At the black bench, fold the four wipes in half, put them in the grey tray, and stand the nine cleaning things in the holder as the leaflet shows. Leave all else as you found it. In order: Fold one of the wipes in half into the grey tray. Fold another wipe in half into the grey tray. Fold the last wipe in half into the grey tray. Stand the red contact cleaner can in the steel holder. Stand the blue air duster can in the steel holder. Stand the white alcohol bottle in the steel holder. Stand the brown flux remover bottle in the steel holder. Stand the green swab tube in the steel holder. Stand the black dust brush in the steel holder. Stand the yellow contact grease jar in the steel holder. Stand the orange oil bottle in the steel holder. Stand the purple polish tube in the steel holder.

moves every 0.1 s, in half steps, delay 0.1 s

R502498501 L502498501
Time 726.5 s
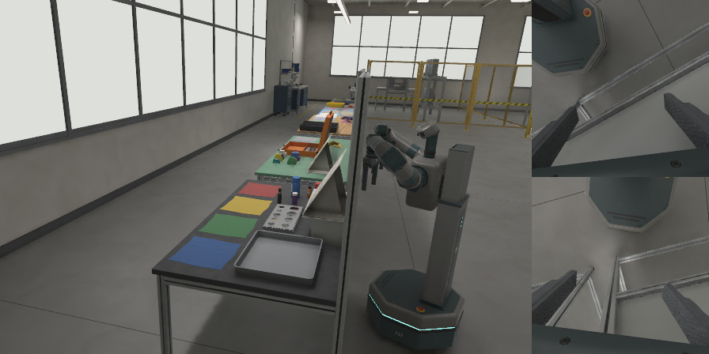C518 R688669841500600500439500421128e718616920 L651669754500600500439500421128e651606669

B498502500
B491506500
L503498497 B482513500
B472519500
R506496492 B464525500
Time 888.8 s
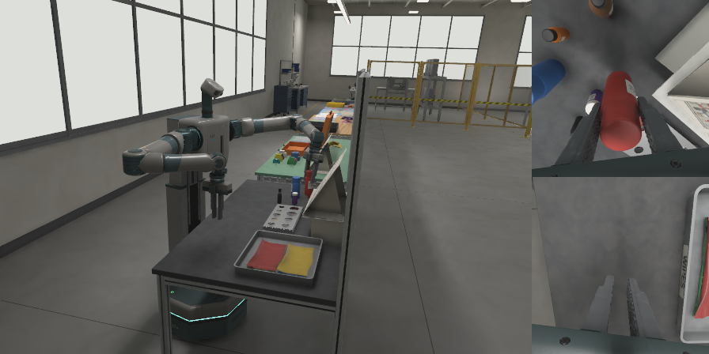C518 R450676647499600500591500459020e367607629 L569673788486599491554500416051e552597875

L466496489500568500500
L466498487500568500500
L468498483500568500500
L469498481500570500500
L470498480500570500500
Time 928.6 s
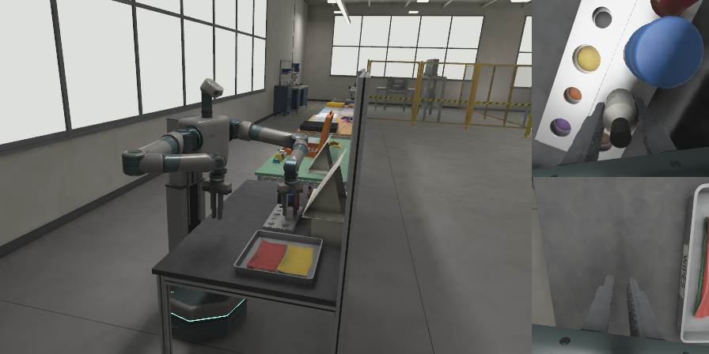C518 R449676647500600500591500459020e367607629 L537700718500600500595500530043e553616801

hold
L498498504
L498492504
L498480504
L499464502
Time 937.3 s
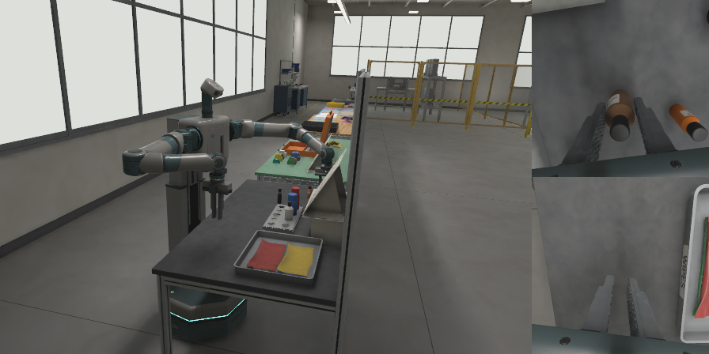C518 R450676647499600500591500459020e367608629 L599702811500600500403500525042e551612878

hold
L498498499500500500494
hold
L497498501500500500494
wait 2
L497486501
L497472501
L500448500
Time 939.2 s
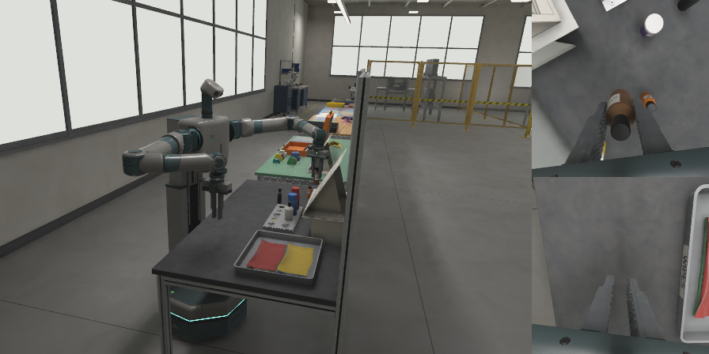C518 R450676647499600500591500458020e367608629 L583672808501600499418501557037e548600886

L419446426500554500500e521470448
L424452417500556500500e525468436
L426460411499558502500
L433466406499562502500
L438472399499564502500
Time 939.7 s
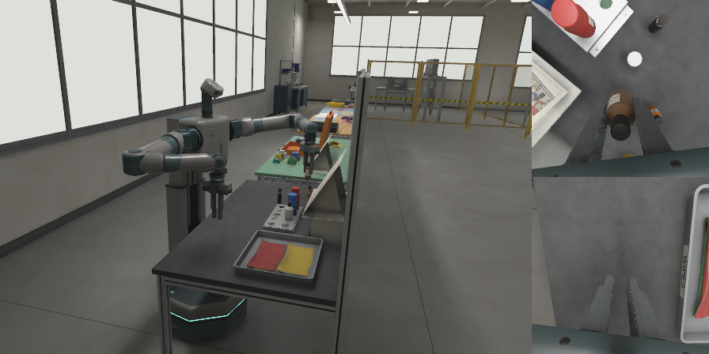C518 R450676647499600500591500459020e367608629 L568661793501600500445500583037e552594876

L442478396500564500500
L445482394500564500500
L446484392500562500500
L450486392500560500500e518488387
L451488390498560499500e513486385
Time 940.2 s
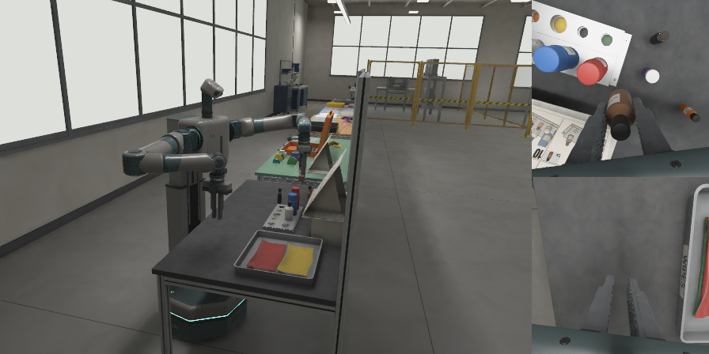C518 R450676647499600500591500459020e367608629 L557657772500600500485500599037e557592857

L454488389498558499500
L457490388498558499500
L458492389498558499500
L461494388498558499500
L461498388498558499500
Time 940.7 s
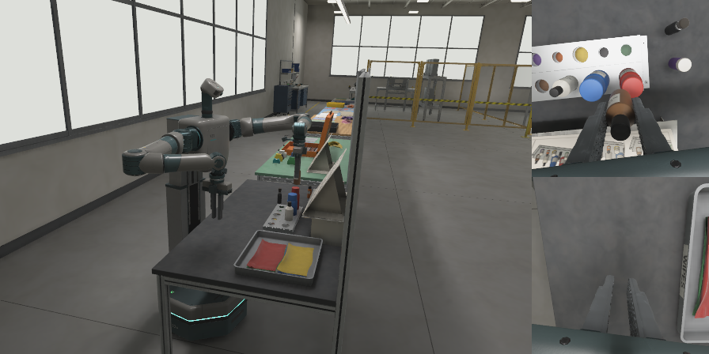C518 R449676647499600500591500459020e367607629 L548655750500600500525500597037e559589834

L461500388499556502500
L464504387500556500500
L464508387498554499500e474508383
L466514388498554499500e469510385
L465518389498554499500
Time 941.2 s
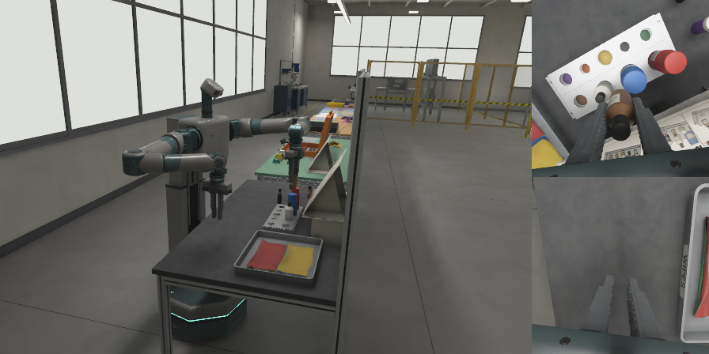C518 R450676647499600500591500459020e367607629 L541656727500600501560500580037e555591811

L467524390498552499500
L469536396498550499500
L472552403498546499500
L478574424498538499500
L482592443498530499500
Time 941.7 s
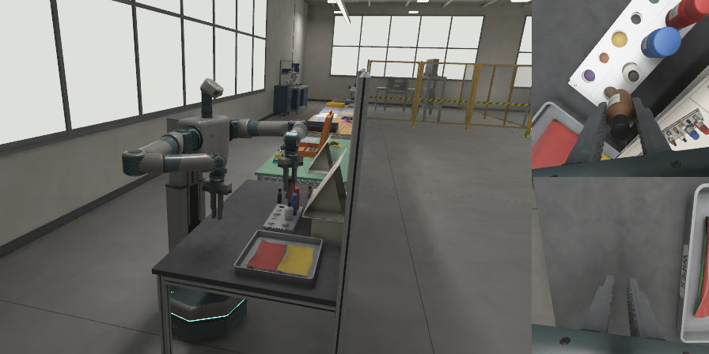C518 R449676647499600500591500459020e367607629 L535662705500600501584500554037e548595789

L489606466
L492612483498510499500
L496604494
L498592499498502499500
L499572502
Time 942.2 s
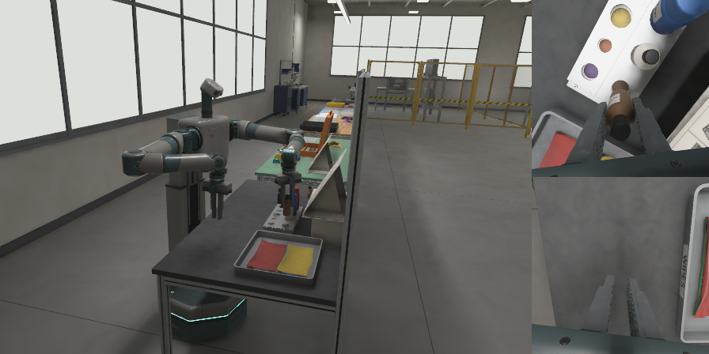C518 R450676647499600500591500459020e367607629 L532682697500600501591500542037e544607781

L500554504
L498532504
hold
hold
hold
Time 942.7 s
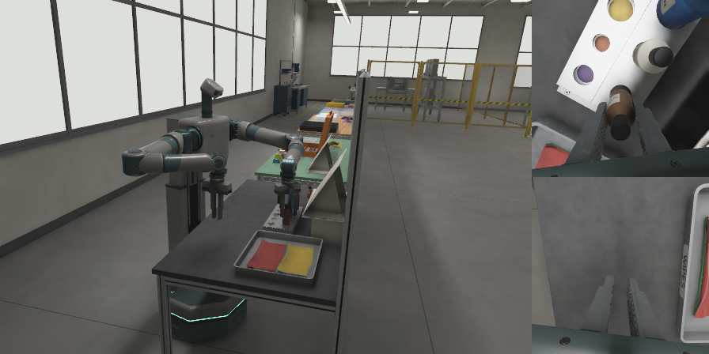C518 R450676647500600500591500459020e367607629 L532693697500600500591500542037e544613781

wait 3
L500498504
hold
hold
L499500506
L498502508
L498506508
L499506506
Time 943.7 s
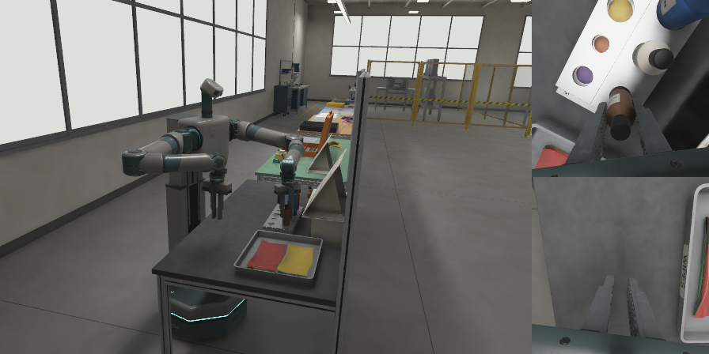C518 R450676647500600500591500459020e367607629 L532694698500600500591500542037e544614782

L498506504
L498506504
L498506504
L498508504
L499508502
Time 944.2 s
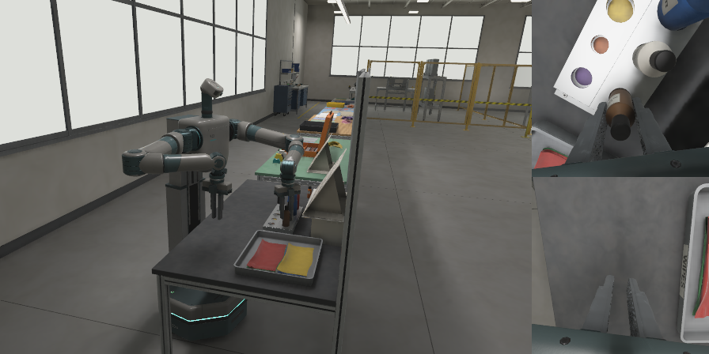C518 R450676647500600500591500459020e367607629 L532695698500600500591500542037e544615782

L499506502
L499504502
hold
hold
hold
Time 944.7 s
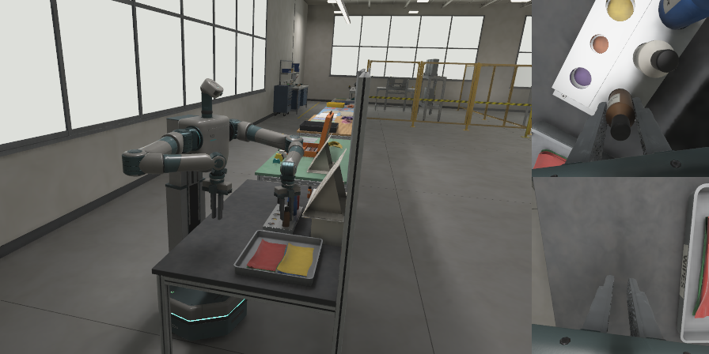C518 R450676647500600500591500459020e367607629 L532697698500600500591500542037e544616782

L498502504
L498508504
L498514504
L499516502
L501512503
L501508503
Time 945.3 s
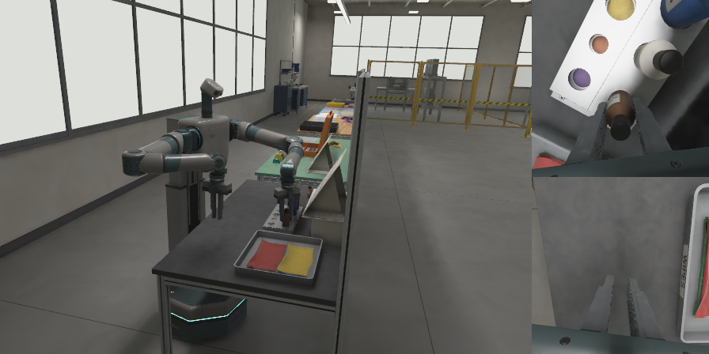C518 R450676647500600500591500459020e367607629 L532699698500600500591500542037e544617782

L498506504
L498504504
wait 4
L499500502500500500513
hold
hold
hold
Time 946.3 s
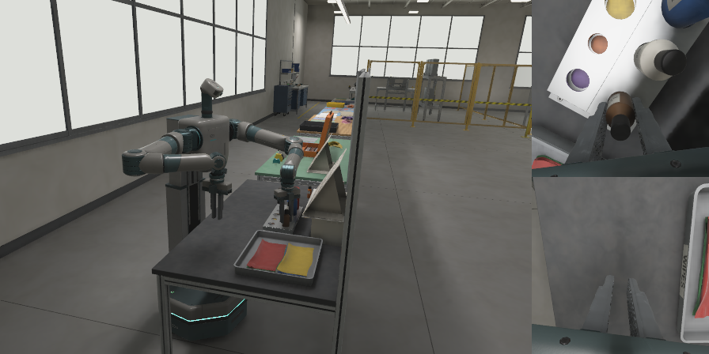C518 R449676647500600500591500459020e367607629 L532701698500600500591500542037e543618781

hold
hold
hold
hold
L498490504
L498478504
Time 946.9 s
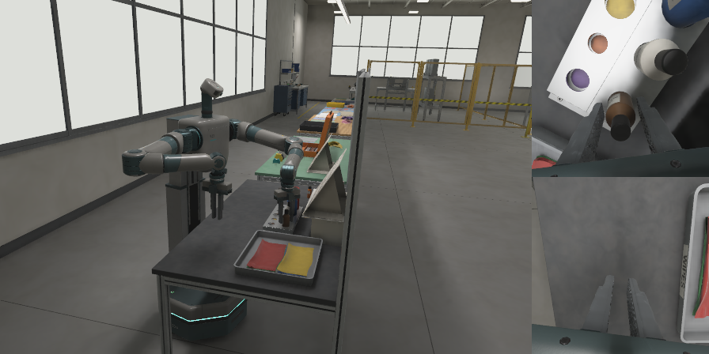C518 R450676647499600500591500459020e367607629 L532701698500600500591500542050e543618781

L499458502
L501438503
L501422503
L498416504
L498420504
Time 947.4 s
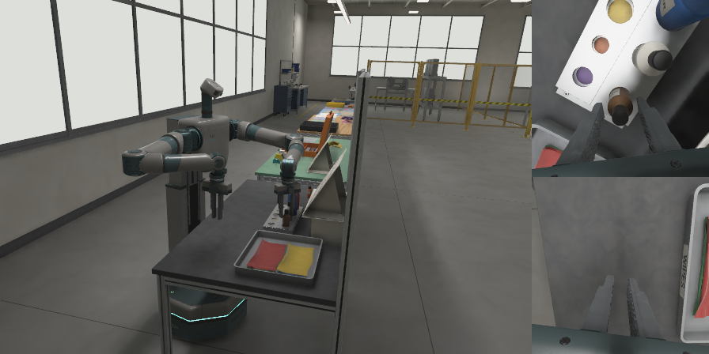C518 R450676647500600500591500459020e367607629 L532692698500600500591500542050e544613782

L498432504
L498450504
hold
hold
hold
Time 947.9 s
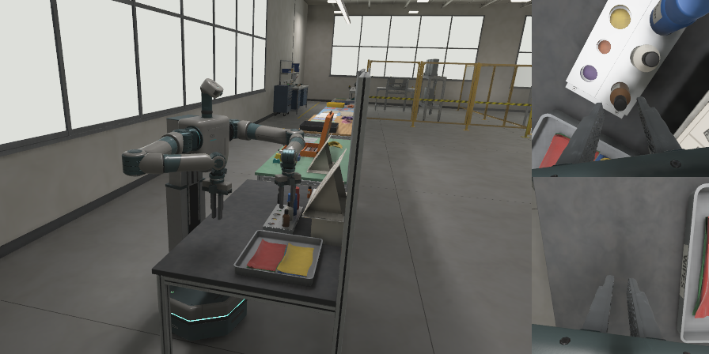C518 R449676647500600500591500459020e367607629 L532681698500600500591500542050e545606782

L499496502
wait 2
L499484506497500501500
L500468513497498501503
L504450524496494498500
L509438539496490498500
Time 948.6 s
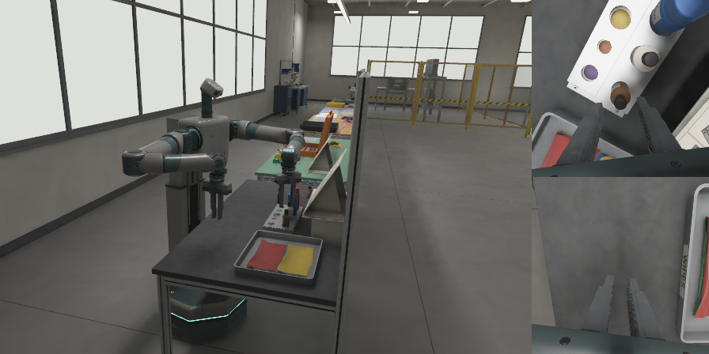C518 R450676647500600500591500459020e367607629 L532679699500600500591500542050e545605783

L516436567496482498500
L522440591495476498500
L530452613496472498500
L531462624496472498500e542470620
L534472628496472498500
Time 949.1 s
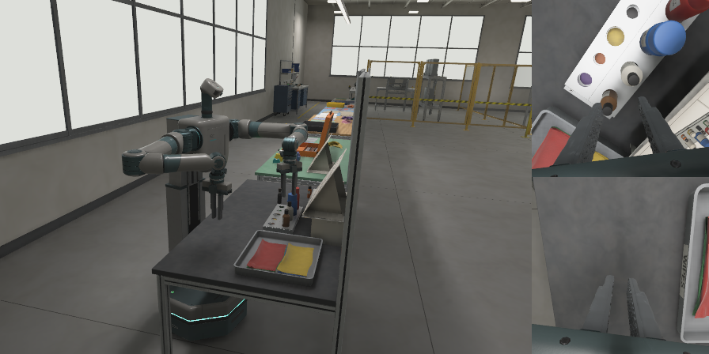C518 R449676647500600500591500459020e367607629 L535668711502600496585500553053e552599797

L533478629498472499500
L534486632498470499500
L536490633498470499500
L539496632499470497500
L541498631497470497500
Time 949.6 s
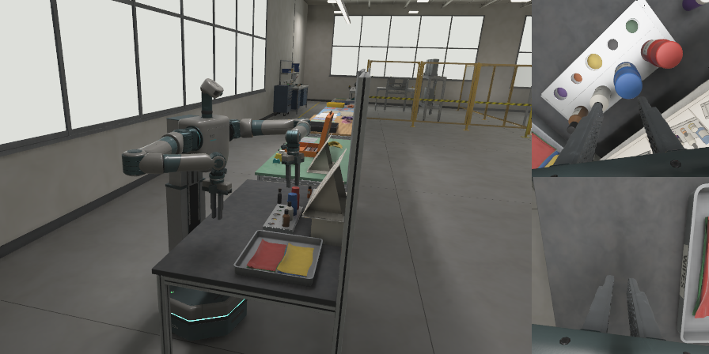C518 R449676647500600500591500459020e367607629 L543664736504600494573501568053e558595823

L544500630497470497500
L547500629497470497500
L550500626497472497500e488500628
L553500625498472495500
L558502623498472495500
